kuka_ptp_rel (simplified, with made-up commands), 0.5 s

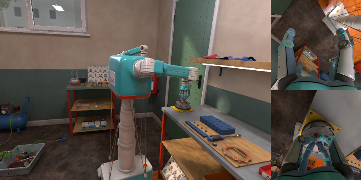R joints 80 26 -78 70 -94 81 -8, 523 -81 98, -1 0 -100, -40 -92 0, 8, tips 0 -10 122, 11 0 122, 0 11 122, -10 0 122. L joints 52 93 -20 129 -65 106 -34, 299 363 330, 0 0 -100, 0 -100 0, 126, tips 0 73 123, 73 0 123, 0 -73 123, -73 0 123. Torso joints 470. Base. Camera -366 -1096 482, 36 90 -24, 93 -36 3

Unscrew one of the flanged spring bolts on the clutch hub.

R: PTP_REL {A1 0.75, A2 0.04, A3 -1.23, A4 -0.07, A5 0.94, A6 -0.81, A7 -54.36}
R: GRIP(0.0)
R: SET_thumb({thumb_x 0.0, thumb_y 4.3, thumb_z -3.0})
R: SET_index({index_x -6.1, index_y 0.0, index_z -4.9})
R: SET_middle({middle_x 0.0, middle_y -5.0, middle_z -4.9})
R: SET_ring({ring_x 5.1, ring_y 0.0, ring_z -4.9})
L: PTP_REL {A1 -0.04, A2 0.01, A3 0.00, A4 -0.04, A5 -0.03, A6 -0.02, A7 -0.06}
